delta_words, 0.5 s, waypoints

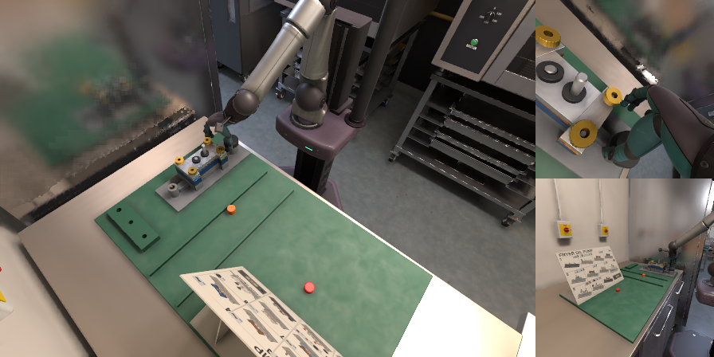R -155 740 734, 1 100 0, -86 0 51, 75, tips 19 -3 124, 24 87 125, 6 88 126, -10 40 66, -22 39 59. Base. Camera 817, 2 79 61, 100 -2 0

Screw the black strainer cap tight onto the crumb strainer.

R left 5 away 45 tipaway 0 close 14t496514500i500501500m500500500r500500500l501500499 B500500500
